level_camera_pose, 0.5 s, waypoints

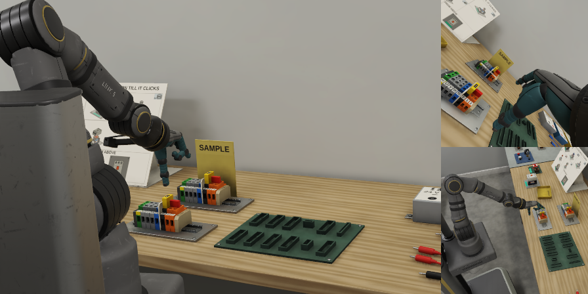R -119 388 1419, 16 94 30, 45 -34 82, 61, tips 13 -11 103, 13 89 104, 5 36 62. Base. Camera 555, -2 24 97, 100 7 0
R470597605516594530545466582061t500500500i500500500m500500500 B500500500

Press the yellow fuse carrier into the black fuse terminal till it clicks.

done
